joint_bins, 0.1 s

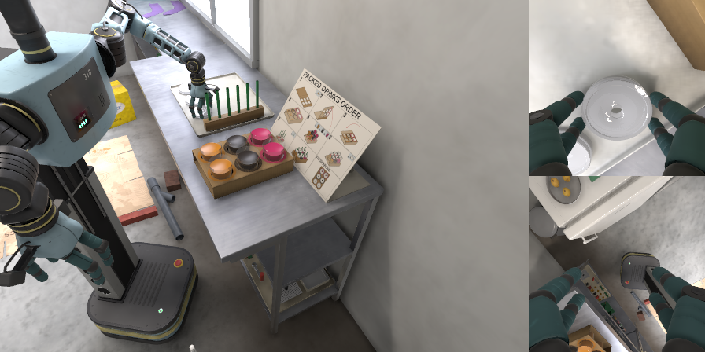R joints 128 102 -101 125 -80 116 21, 308 -412 1188, 0 0 -100, -100 -9 0, 84, tips 18 -50 132, 19 50 131, -19 50 131, -19 -50 131. L joints 80 115 -113 114 -100 58 -98, 237 515 916, 0 0 -100, -17 -99 0, 77, tips 19 46 131, 19 -46 131, -19 -48 131, -19 48 131. Torso joints 807. Base. Camera 673 -648 1698, -9 71 -70, 99 14 1

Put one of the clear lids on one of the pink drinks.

128 128 128 128 128 128 128 192 128 128 128 128 128 128 128 128 128 128 128 128 128 133 135 132 130 135 126 140 128 128 128 128 128 128 128 128 128 128 128 128 128 128 128 128
